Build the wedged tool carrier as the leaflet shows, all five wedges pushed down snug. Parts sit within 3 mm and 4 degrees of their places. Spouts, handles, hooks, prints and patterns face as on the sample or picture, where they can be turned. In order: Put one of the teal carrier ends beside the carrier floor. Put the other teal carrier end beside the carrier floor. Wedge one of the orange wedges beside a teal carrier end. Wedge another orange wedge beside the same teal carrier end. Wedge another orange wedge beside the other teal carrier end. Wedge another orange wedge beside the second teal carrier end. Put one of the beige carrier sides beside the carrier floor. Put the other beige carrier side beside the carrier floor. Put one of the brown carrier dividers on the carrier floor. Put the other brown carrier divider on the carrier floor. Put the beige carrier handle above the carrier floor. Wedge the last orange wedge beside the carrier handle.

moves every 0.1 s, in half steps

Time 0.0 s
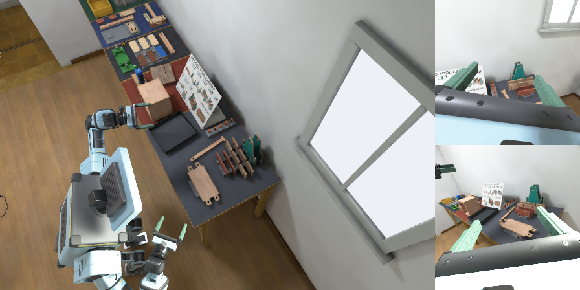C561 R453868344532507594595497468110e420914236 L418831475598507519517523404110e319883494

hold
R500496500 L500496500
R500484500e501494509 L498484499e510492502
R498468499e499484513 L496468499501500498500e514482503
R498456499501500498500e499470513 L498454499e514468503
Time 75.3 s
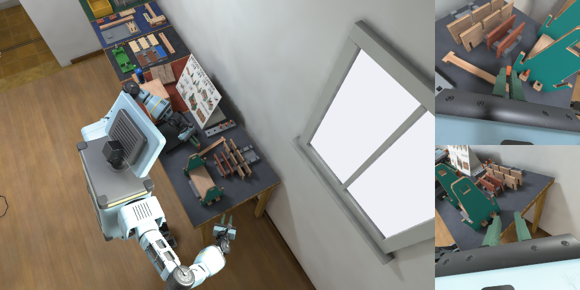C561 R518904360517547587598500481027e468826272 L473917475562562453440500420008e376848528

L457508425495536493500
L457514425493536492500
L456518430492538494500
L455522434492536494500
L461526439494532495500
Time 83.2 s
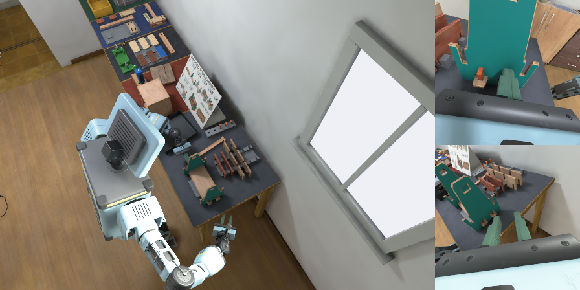C561 R518904360517547587598500481027e468826272 L462931450545539420413500451000e370882519

L498534499
L498534499
L496542499
L494546498
hold
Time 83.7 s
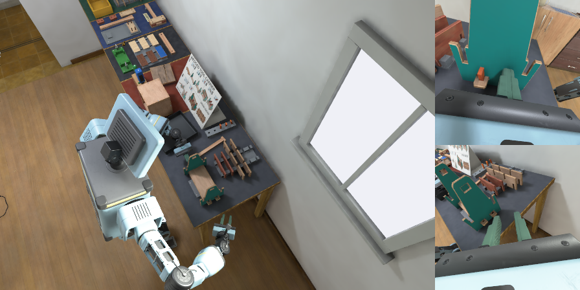C561 R517904359517547587598500481027e468826272 L462932450546536419413501451000e370885518

hold
hold
hold
hold
L496524502505500504500e506492502
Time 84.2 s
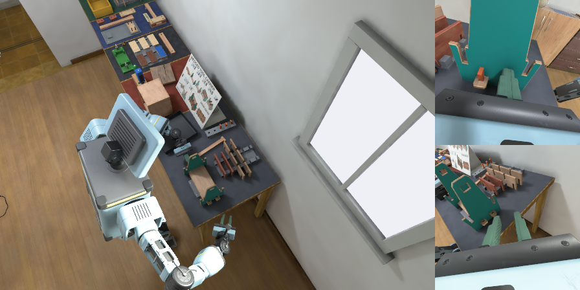C561 R517905359517547587598500481027e468826272 L462932450546535419413501451000e369885517

L498500506502500501500e499488507
L495484516
L486466530
L476452550504496501500
L467452561502490501530
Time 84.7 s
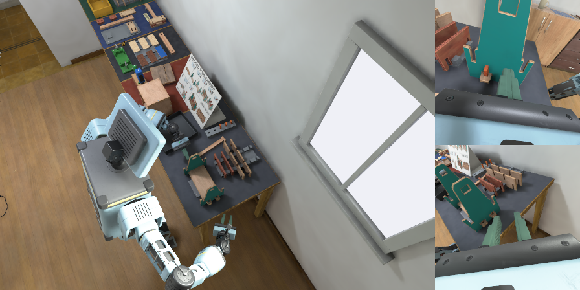C561 R518904360517547587598500481027e468826272 L458924458548536420414501449000e364879522

L466454572502482501500
L465456580503476502500
L464456584505474504500
L466458582503474505500
L466458582502472504500
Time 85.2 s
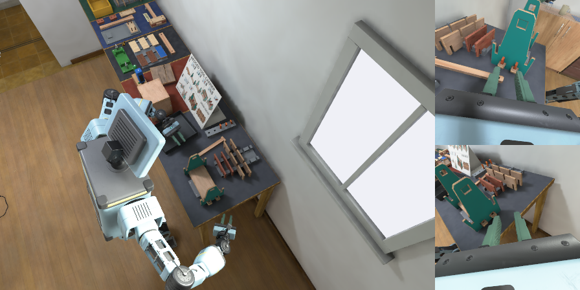C561 R518904360517547587598500481027e468826272 L448911481564540435428501430030e344865526

L466458582502472504500
L463458583502474504500
L464456584503474502500
L464456584502474504500
L463458583502472504500
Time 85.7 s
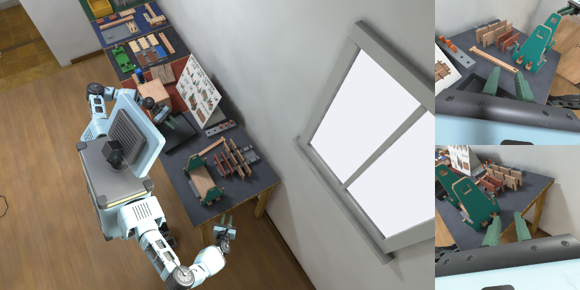C561 R518904360517547587598500481027e468826272 L438899504577544454449500414030e326849524

L465460580502474504500
L467464574502476504500
L475470557500482503500
L483480538500488503500
L492492519
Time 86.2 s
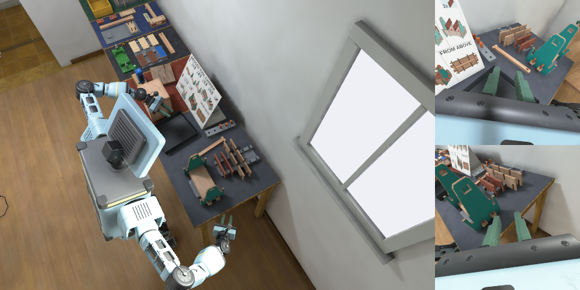C561 R518904360517547587598500481027e468826272 L431891519583547469464500407030e316838520

hold
hold
hold
hold
B501500501
B509504509
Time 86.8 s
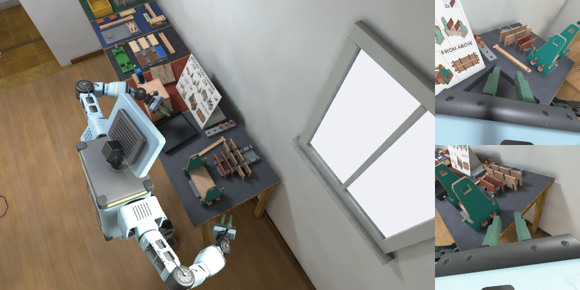C561 R518904360517547587598500481027e468826272 L431891519583547469464500407030e316838520

B523509523
B536515537
B544519544
B544519544
B537516538
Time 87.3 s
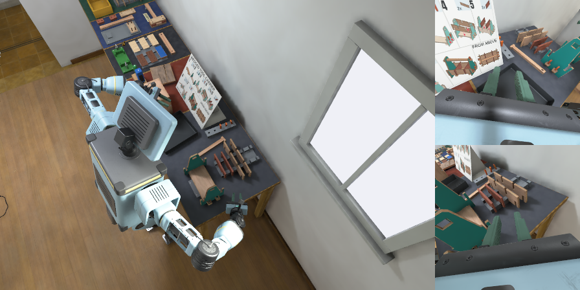C561 R533905395505547588600500494027e495826301 L426891542586547480477500403030e311838526

B523510525
hold
hold
hold
hold
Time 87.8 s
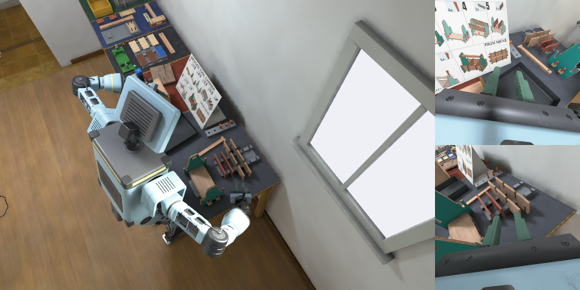C561 R536904405502547588600500498027e502826311 L422890547587547484481500402030e309838528

hold
hold
hold
hold
hold
